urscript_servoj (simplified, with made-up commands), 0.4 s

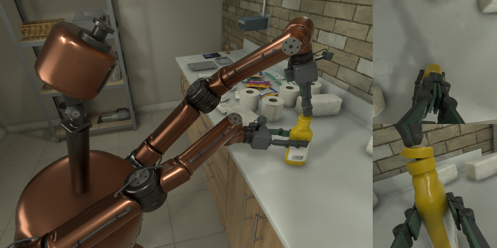R joints 149 -23 -59 16 -144 45 -118, 672 564 114, 82 55 -16, 55 -83 0, 45. L joints -14 144 62 43 109 -111 24, 677 567 234, 26 13 -96, 44 -90 0, 0. Torso joints 71. Camera 740 -240 651, -49 69 -53, 84 55 -6
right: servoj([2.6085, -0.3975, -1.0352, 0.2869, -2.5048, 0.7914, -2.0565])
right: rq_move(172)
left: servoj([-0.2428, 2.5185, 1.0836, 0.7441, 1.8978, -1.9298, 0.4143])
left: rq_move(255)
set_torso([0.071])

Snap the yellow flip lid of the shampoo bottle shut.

right: servoj([2.6152, -0.4152, -1.0185, 0.2454, -2.5004, 0.7732, -2.0784])
right: rq_move(188)
left: servoj([-0.2365, 2.4504, 1.0724, 0.8624, 1.9036, -1.8947, 0.4671])
left: rq_move(254)
